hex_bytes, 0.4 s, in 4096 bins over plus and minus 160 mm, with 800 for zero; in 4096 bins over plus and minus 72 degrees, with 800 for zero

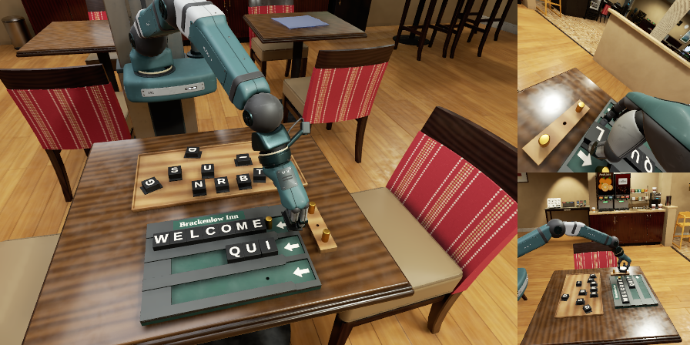R 84 498 477, 11 97 21, 31 17 -94, 20, tips 15 22 124, 15 71 126, 6 44 65. Camera 1328, 1 62 78, 100 -1 0

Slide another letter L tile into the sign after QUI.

78096C82D7EC81282BF08800800800800800800800800800
